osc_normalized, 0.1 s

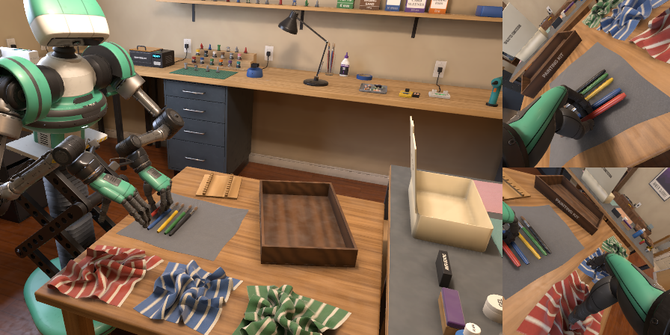R 464 -298 871, 0 1 -100, 94 34 1, 96, tips 15 -12 123, 21 106 124, 4 106 125, -13 107 122, -28 104 102. L 415 -71 764, 0 -1 -100, -100 2 0, 8, tips 15 -35 124, 24 -58 125, 6 -58 124, -10 -41 58, -22 -41 52. Base. Camera 1040 -1003 1425, -29 86 -42, 94 34 4

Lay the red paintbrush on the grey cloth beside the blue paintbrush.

[0.000, 0.000, 0.000, 0.000, 0.000, 0.000, -1.00, 0.000, 0.000, 0.000, 0.000, 0.000, 0.000, 0.000, 0.000, 0.000, 0.000, 0.000, 0.000, 0.000, 0.000, 0.000, 0.000, 0.000, 0.000, 0.000, 0.000, 0.000, 1.00, 0.000, 0.000, 0.000, 0.000, 0.000, 0.000, 0.000, 0.000, 0.000, 0.000, 0.000, 0.000, 0.000, 0.000, 0.000, 0.000, 0.000, 0.000]
